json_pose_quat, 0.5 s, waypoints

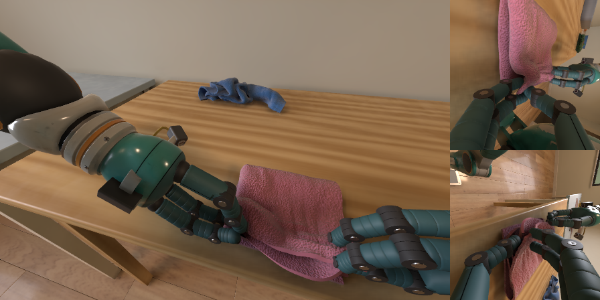R 278 -92 45, 2 82 -58, -1 58 82, 12, tips 0 -16 146, 12 14 147, -12 14 147. L 281 35 44, -1 -82 -57, 0 -57 82, 0, tips 0 6 146, 12 -9 148, -12 -2 146. Base. Head 14 39. Camera 191 21 231, 75 19 -63, 25 -97 0
{"right": {"position": [0.278, -0.092, 0.045], "rotation": [0.011, 0.001, 0.888, 0.460], "gripper": 0.012, "thumb": [0.000, -0.016, 0.146], "index": [0.012, 0.014, 0.147], "middle": [-0.012, 0.014, 0.147]}, "left": {"position": [0.281, 0.035, 0.044], "rotation": [0.461, 0.887, -0.002, -0.006], "gripper": 0.000, "thumb": [0.000, 0.006, 0.146], "index": [0.012, -0.009, 0.148], "middle": [-0.012, -0.002, 0.146]}, "base": [0.000, 0.000, 0.000], "head": [0.249, 0.681]}

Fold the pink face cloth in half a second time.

{"right": {"position": [0.278, -0.093, 0.049], "gripper": 0.021, "thumb": [0.000, -0.020, 0.146], "index": [0.012, 0.019, 0.147], "middle": [-0.012, 0.019, 0.147]}, "left": {"thumb": [0.000, -0.005, 0.142], "index": [0.012, 0.001, 0.144], "middle": [-0.012, 0.002, 0.144]}, "head": [0.248, 0.680]}
